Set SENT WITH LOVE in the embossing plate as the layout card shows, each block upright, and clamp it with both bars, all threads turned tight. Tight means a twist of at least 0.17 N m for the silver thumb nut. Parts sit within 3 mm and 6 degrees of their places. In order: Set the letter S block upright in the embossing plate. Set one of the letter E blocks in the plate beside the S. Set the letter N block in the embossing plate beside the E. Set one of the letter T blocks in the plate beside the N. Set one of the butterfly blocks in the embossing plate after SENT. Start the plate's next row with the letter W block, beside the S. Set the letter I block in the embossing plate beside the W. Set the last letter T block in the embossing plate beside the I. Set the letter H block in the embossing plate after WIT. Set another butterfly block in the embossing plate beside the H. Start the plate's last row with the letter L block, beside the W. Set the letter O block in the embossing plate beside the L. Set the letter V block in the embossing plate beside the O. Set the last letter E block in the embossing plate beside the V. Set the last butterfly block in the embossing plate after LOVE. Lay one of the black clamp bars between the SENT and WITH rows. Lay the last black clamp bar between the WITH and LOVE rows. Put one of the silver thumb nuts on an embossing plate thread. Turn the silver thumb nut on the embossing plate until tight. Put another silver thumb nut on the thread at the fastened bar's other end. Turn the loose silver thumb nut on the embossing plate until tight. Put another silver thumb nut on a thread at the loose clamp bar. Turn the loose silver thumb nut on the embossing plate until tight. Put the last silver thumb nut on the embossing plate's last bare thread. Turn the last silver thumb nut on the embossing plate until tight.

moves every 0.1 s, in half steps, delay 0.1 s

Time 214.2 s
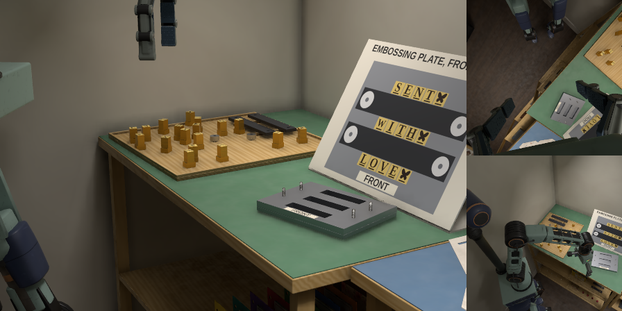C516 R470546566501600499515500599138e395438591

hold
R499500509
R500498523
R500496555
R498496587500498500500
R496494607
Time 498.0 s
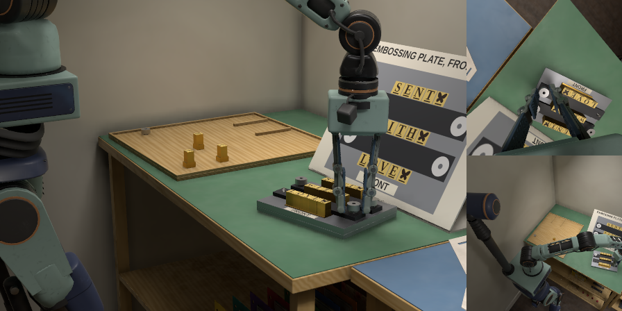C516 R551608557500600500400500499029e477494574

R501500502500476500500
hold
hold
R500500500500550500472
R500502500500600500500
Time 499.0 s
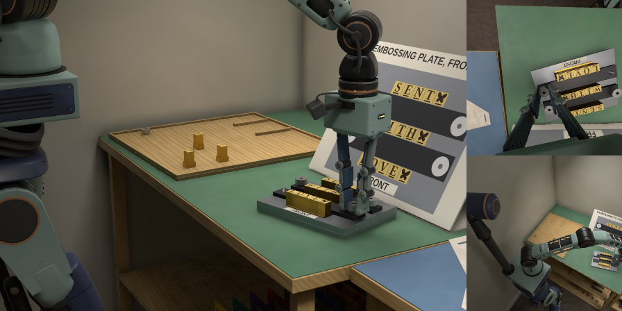C516 R551608558501600500440500580022e479492579

R496500499499618503500
R496500501498618501500
R496500501498620501500
R496500501499618503500
R496500501499620503500
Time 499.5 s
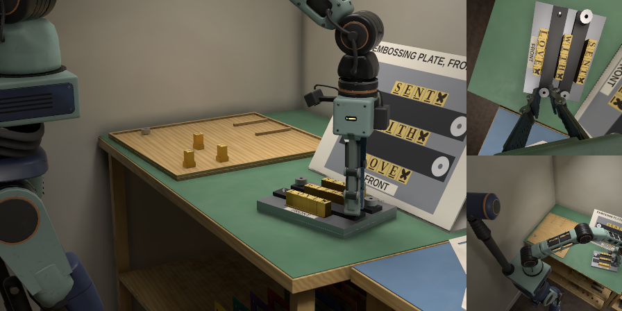C516 R551608557501600500546500589022e481492586

R496500501498618501500
R496500501498618501500
R496500501500620500500
R497500503501622502500
R499500503499618503500
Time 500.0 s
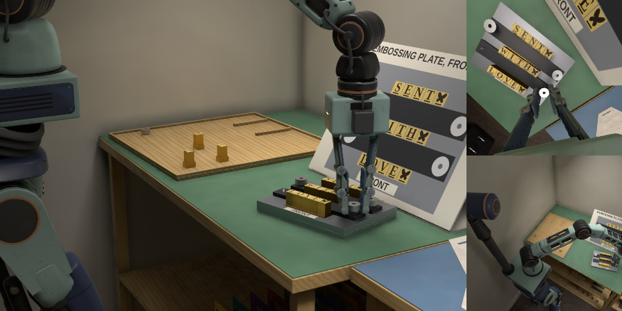C516 R551608557501600500600499497022e484493593

R499500503498616501500
R499500503498618501500
R499500503500620500500
R499498503500620500500
R501498502498618501500
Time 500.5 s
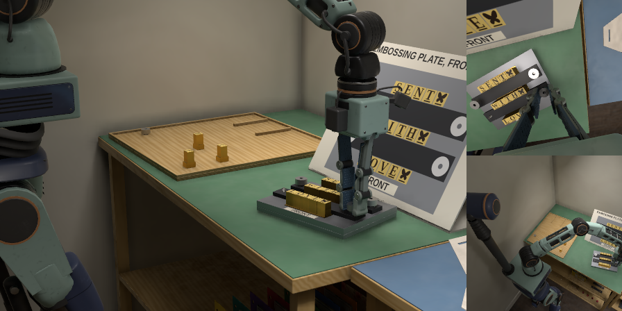C516 R551608558501600500542500409022e487496601

R500498500499620503500
R500498500500612500500
R500498500500570500500
hold
R500498500498504501500
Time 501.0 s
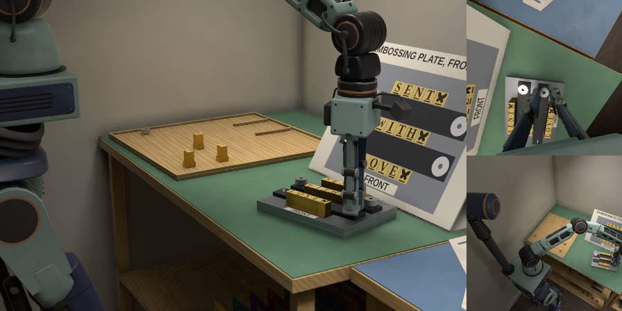C516 R551608558500600500458500409021e488500606

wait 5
R500496500
hold
hold
R500496500500450500510
R500496500500400500507
R500496500500382500500
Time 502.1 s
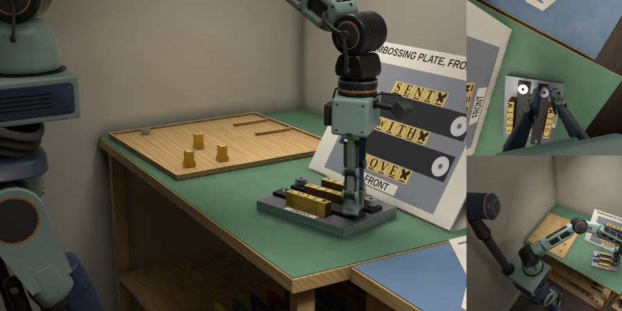C516 R551608558500600500471500404023e488499606

R500500500502380499500
R500502500503380501500
R498502501501382502500
R501500502500382500500
R500500500502382499500
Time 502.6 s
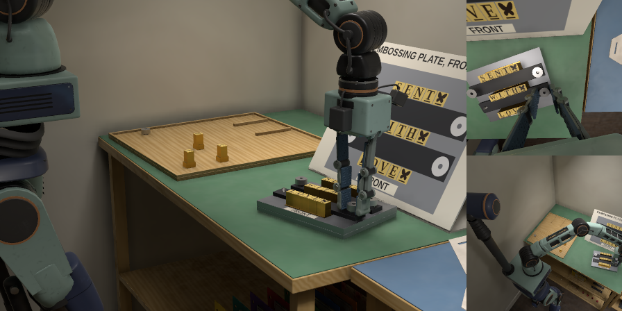C516 R551608558499600500573500432029e486496599

R499500498502382499500
R499500498502382499500
R500500500500380500500
R500500500500382500500
R501500502503384501500
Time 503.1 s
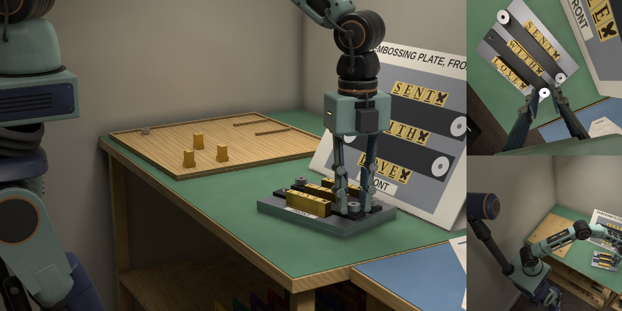C516 R551608557500600500593500536029e484493592

R500500500503380501500
R500502500502382499500
R500500500502382499500
R500500500500382500500
R500500500500380500500
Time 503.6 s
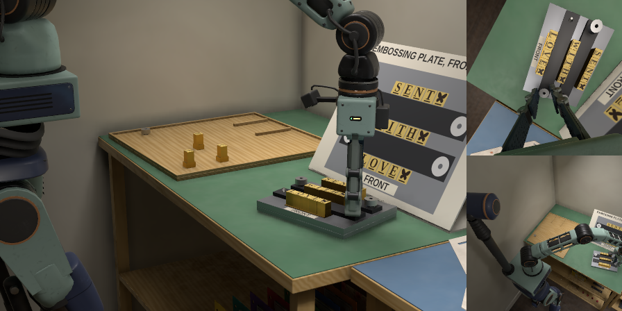C516 R551608558500600500509500600029e481492584

R500500500502380499500
R500500500502380499500
R500500500502382499500
R498500501502380499500
R500500500502382499500
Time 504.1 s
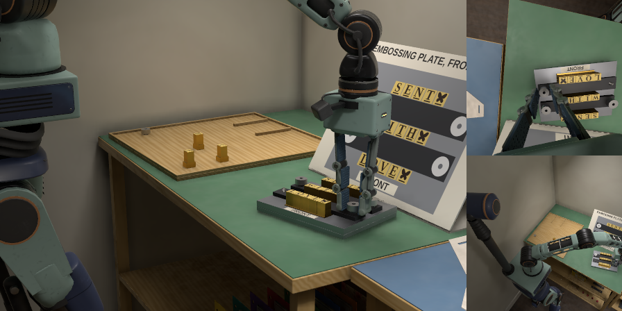C516 R551608558500600500414500551029e478493576

R500502500500390500500
R500502500500430500500
hold
hold
hold
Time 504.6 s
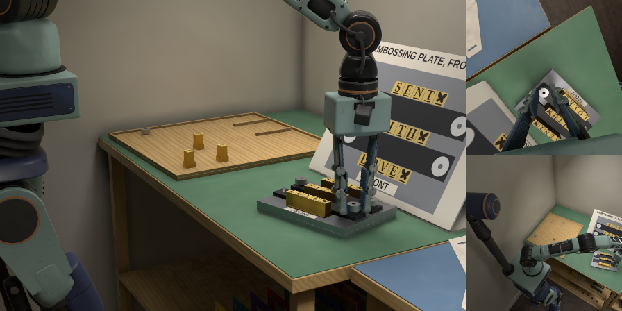C516 R551608557500600500402500479029e476494572

hold
R500500500500500500500
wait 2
R500500500500550500472
R500500500500600500500
R500500500498618501500
R498500501498620501500
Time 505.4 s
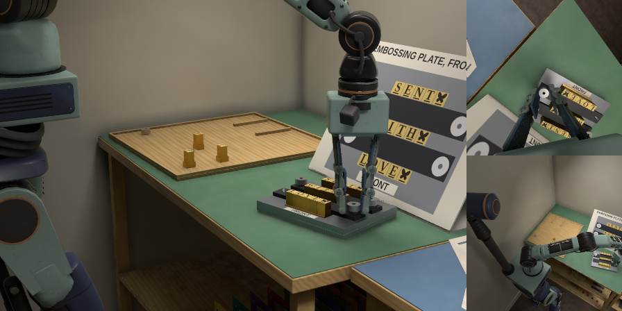C516 R551608557500600500401500515023e477493574

R498500501498620501500
R498500501498618501500
R498500501499618503500
R498500501499620503500
R498500501498620501500
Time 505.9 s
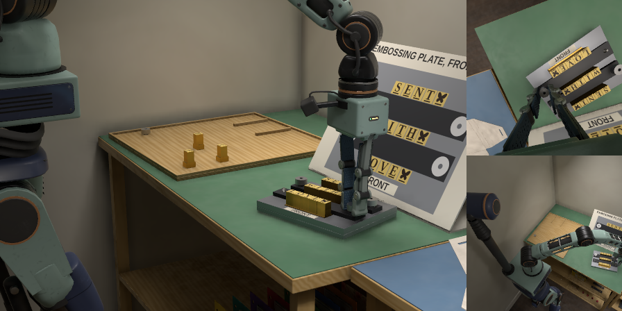C516 R551608557500600500469500595022e480492582

R498500501498620501500
R498500501498620501500
R498500501498620501500
R498498501498618501500
R498498501499620503500
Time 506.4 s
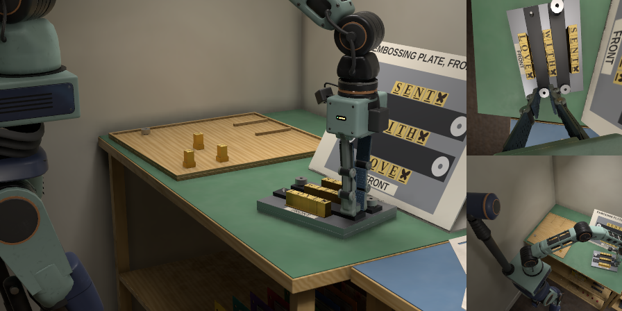C516 R551608558501600500572499569022e483492589

R498498501499618503500
R498498501498618501500
R498498501498618501500
R498498501498618501500
R498498501498620501500
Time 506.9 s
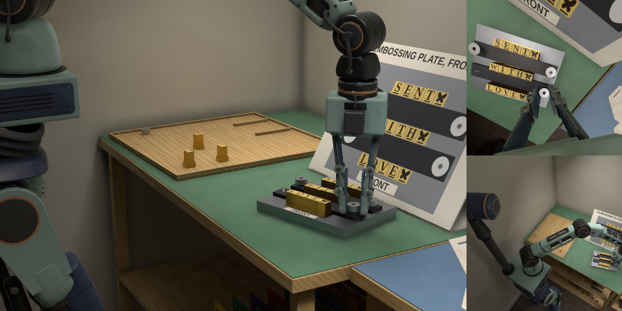C516 R551608558500600500594500466022e486495597

R498498501498620501500
R498498501498618501500
R500498500498620501500
R500498500498618501500
R500498500500612500500
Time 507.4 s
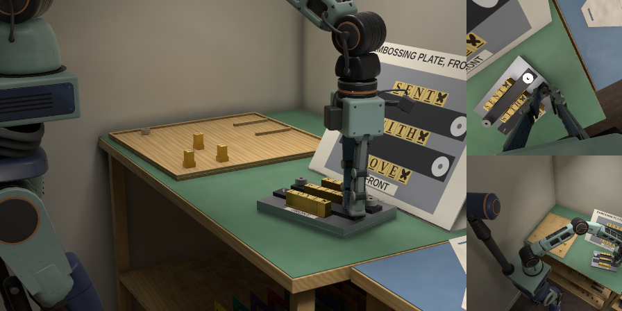C516 R551609558500600500510500401022e488498604

R500498500500570500500
R500498500498524501500
hold
hold
R500498500500500500500
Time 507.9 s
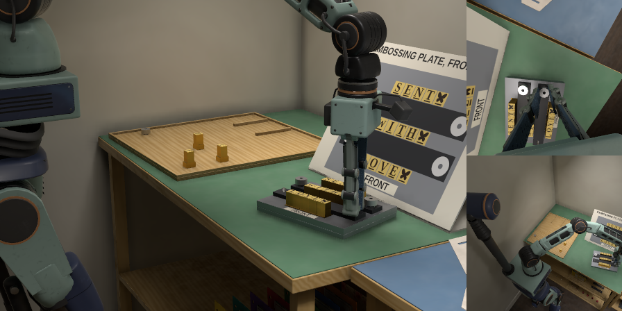C516 R551609558500600500458500409022e489500607

hold
R500498500500474500510
R500498500500426500506
R500498500500392500500
R498500501501380502500
R500500500501382502500
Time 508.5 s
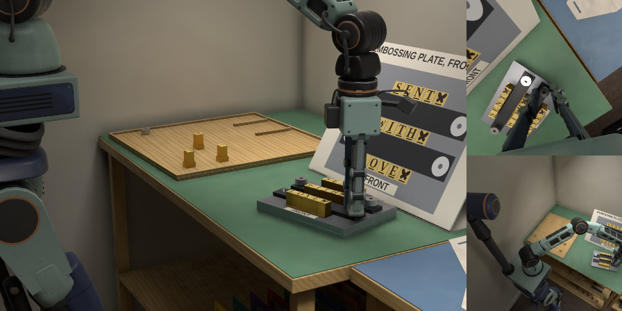C516 R551608558500600500515500401028e488498604

R500500500502382499500
R500502500502382499500
R500500500502380499500
R500500500500380500500
R498500501500382500500
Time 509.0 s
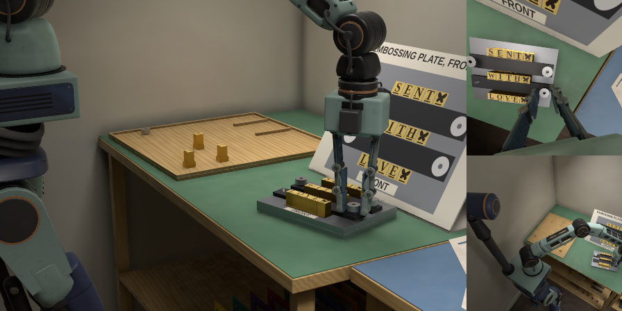C516 R551608558500600500595500470028e486495597

R500500500502380499500
R499500498503382501500
R499502498501382502500
R501500502500382500500
R501500502502380499500
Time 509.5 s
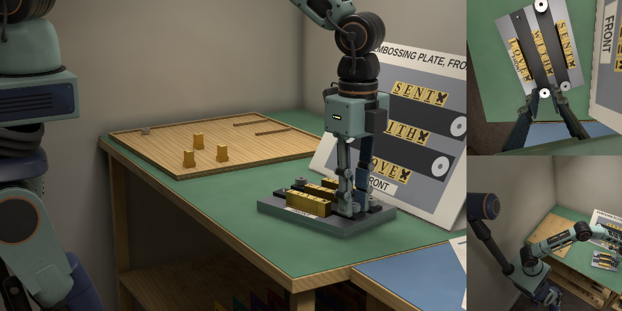C516 R551609558500600500569501572028e483493590

R500500500502380499500
R499500498502380499500
R500500500502382499500
R500500500500380500500
R500500500500380500500
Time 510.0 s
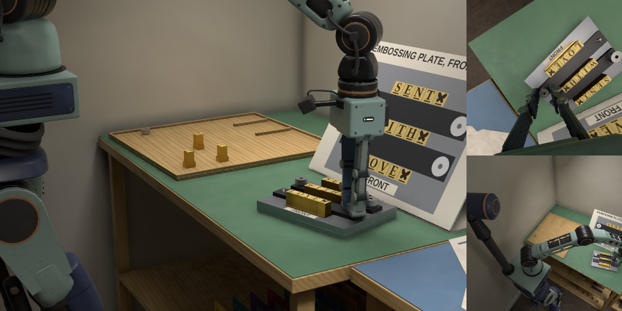C516 R551608557500600500465500594028e480492582

R500500500502382499500
R500500500502380499500
R500502500500382500500
R501502502500380500500
R500500500502408499500
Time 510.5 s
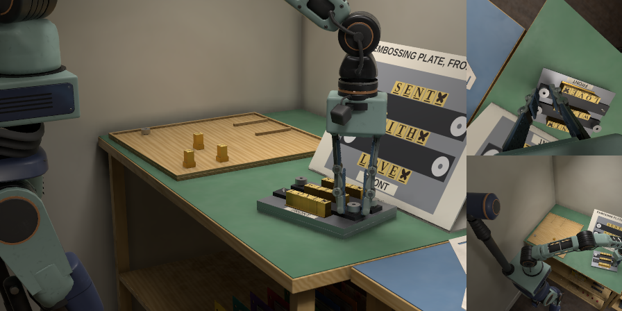C516 R551608557500600500400500509028e477493575

R500500500502456499500
hold
hold
hold
R500500500498550501472
R500500500498600501500
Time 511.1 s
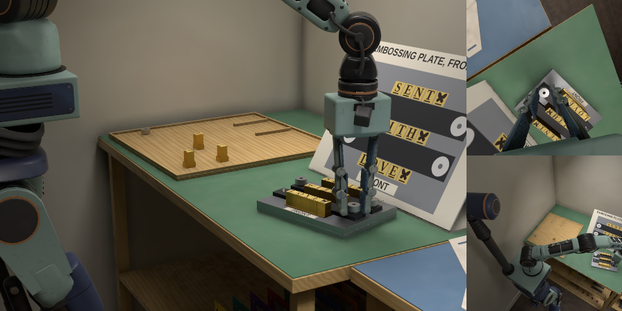C516 R551608557500600500402500479028e476494572

R501500502500620500500
R498500501500620500500
R498500501498618501500
R498500501499618503500
R498500501499620503500e510502522
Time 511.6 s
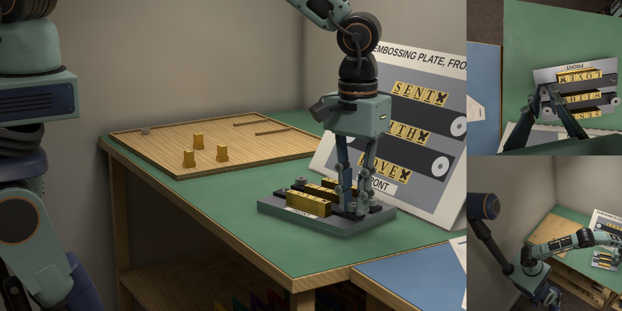C516 R551609558501600500431500573020e479492579

R498500501498620501500
R496500501500618500500
R496500501500618500500
R496498501499620503500
R496498501499620503500
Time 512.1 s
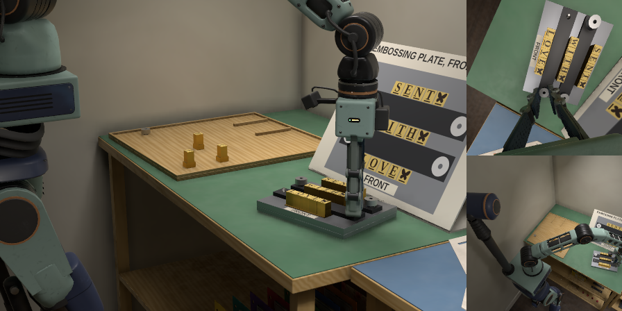C516 R551609557501600500535500594020e481492586

R497498503499618503500
R497498503498618501500
R499498503498620501500
R499498503501620502500
R499498503500618500500
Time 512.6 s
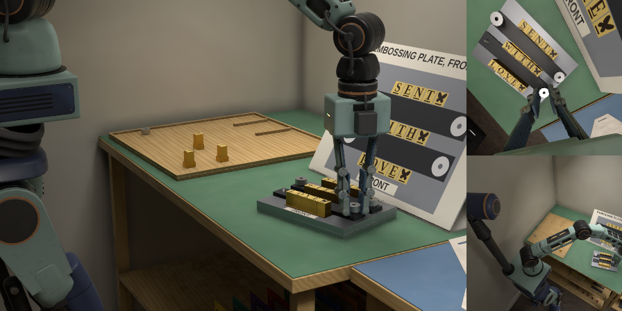C516 R551609557500600500600500508020e484494594

R499498503498620501500
R499498503499618503500
R501498502498618501500
R501498502498618501500
R501498502500620500500
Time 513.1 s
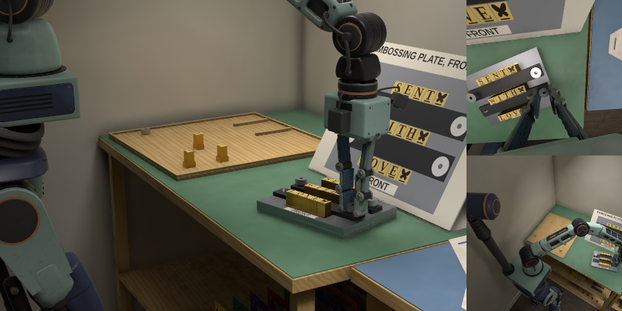C516 R551609558500600500552500415020e487497601

R501498502498618501500
R501498502498610501500
R502498499498570501500
R502498499500524500500
hold
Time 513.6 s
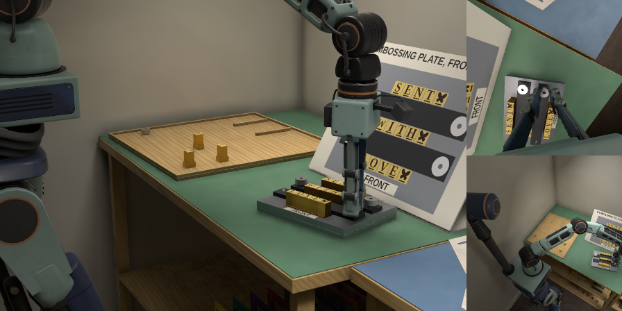C516 R551609558500600500459500409020e489500606

hold
R500498500500450500510
R500498500500400500508
R500498500500380500500
R499500498500378500500
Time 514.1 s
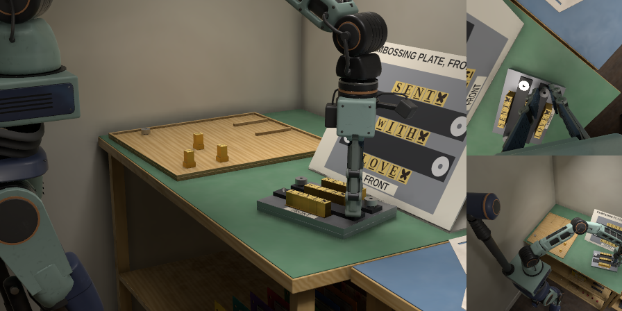C516 R551609558500600500491500400029e488499604

R499500498502380499500
R498502501502380499500
R500500500502380499500
R500500500500380500500
R500500500500380500500
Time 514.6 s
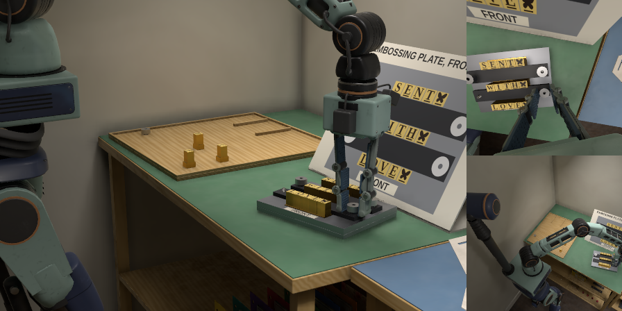C516 R551609558500600500586500449029e486495598

R500500500502382499500
R500500500503382501500
R498500501500380500500
R498500501500382500500
R498500501502380499500
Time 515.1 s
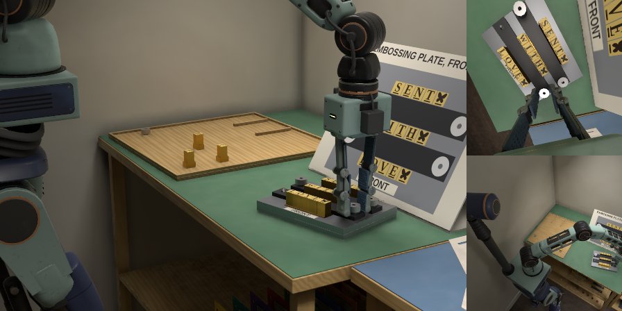C516 R551609558500600500583500555029e483493590

R502502499502380499500
R502500499500380500500
R500500500500382500500
R498500501502380499500
R498502501502382499500
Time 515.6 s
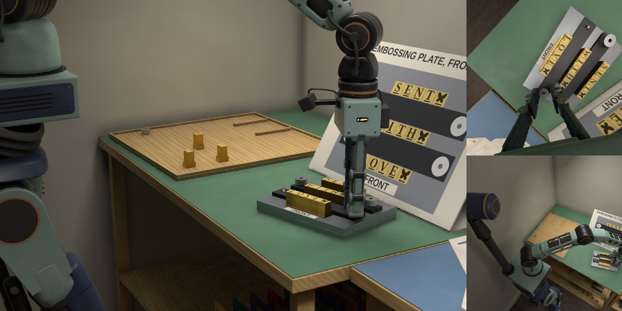C516 R551609558500600500486500599029e480492583

R500502500500382500500
R500500500500380500500
R500500500500382500500
R500502500502382499500
R501502502503390501500
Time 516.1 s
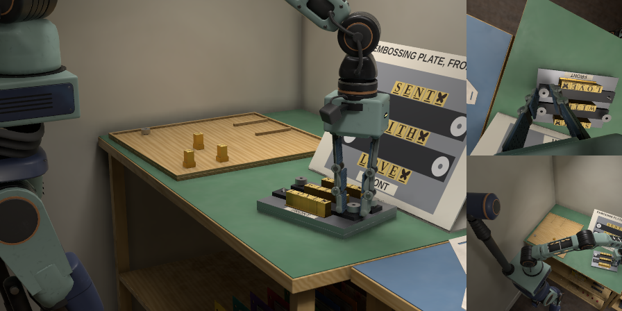C516 R551608557500600500405500531029e477493575

R500500500500430500500
R501500502500474500500
hold
hold
R500500500500550500472
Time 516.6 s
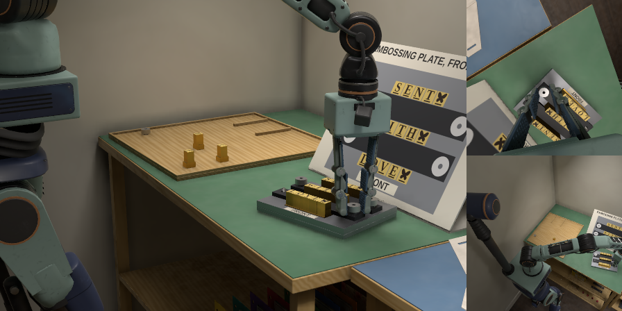C516 R551609558500600500402500478029e476495572

R499500498500600500500
R499500498498620501500
R497500499498620501500
R496500501498620501500
R496500501498620501500
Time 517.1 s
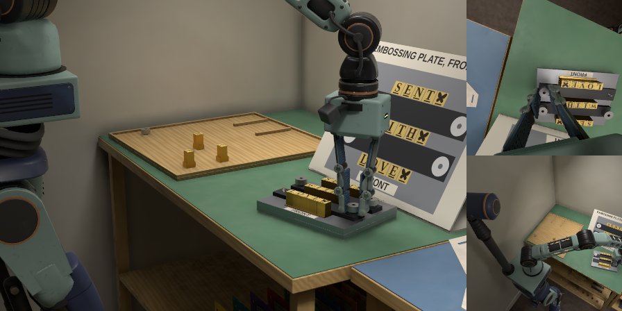C516 R551609558500600500417500555021e478493577

R496500501499618503500
R496500501499620503500
R496500501498620501500
R496500501498618501500
R496500501499618503500
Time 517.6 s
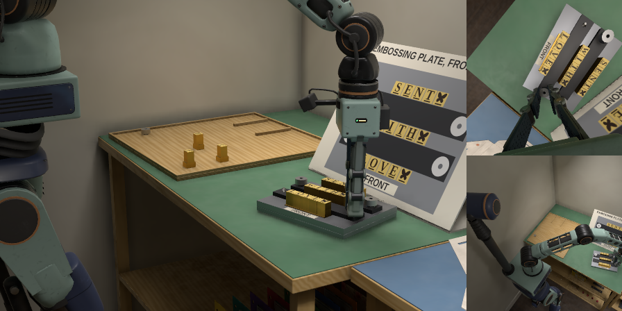C516 R551609557501600500514500599020e481492585

R496500501499618503500
R496500501499620503500
R496500501498620501500
R497500503498618501500
R499500503499618503500
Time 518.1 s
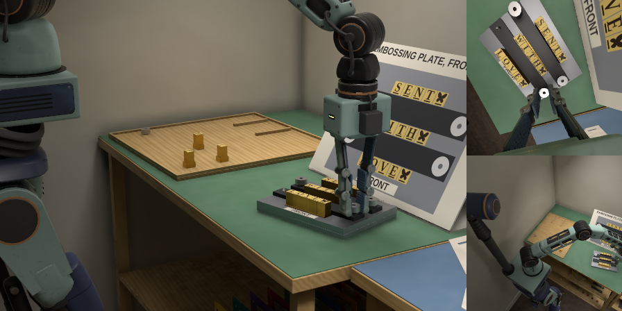C516 R551609557501600500595499530020e484493593

R499498503501620502500
R499498503500618500500
R499498503498618501500
R499498503498620501500
R501498502498620501500
